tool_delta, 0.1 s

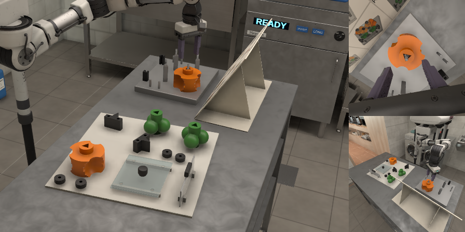R 88 716 1640, -1 100 0, -81 0 -59, 60. Base. Camera 1760, 3 52 86, 100 -5 0

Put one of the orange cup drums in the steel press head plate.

R503500527 B500500500
